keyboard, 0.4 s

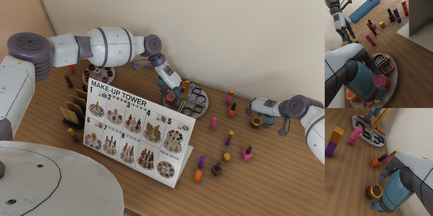R 389 875 585, 12 98 15, -66 -4 75, 33, tips 21 21 153, 22 94 155, 9 54 93. L 25 875 716, 3 100 -1, -81 3 58, 19, tips 22 -31 153, 22 -86 154, 9 -56 78. Base. Camera 923, -1 80 60, 100 1 0

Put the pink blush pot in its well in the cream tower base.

R> f10 x11 thumb 0 4 0 index 1 -7 0 L> z3 thumb 0 6 1 index -1 -5 0
